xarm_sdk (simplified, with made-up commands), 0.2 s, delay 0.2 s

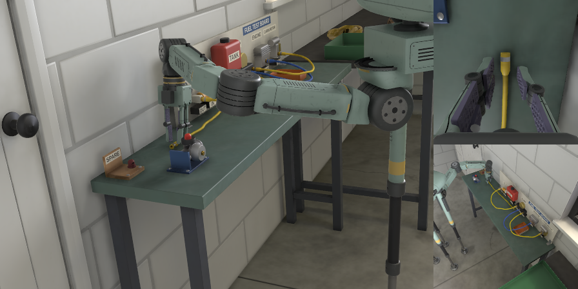R 702 -333 830, 11 13 -98, 77 -64 0, 32. Base. Camera 865 1191 1361, -17 -92 -35, -97 22 -9
arm.set_servo_cartesian([701.6, -333.2, 830.1, 179.9, -9.9, 50.0])
arm.set_gripper_position(225)
base.move(0.0, 0.0, 0.0)

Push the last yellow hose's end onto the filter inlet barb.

arm.set_servo_cartesian([701.6, -333.5, 819.0, 179.9, -9.9, 50.0])
base.move(0.1, 0.0, 0.0)
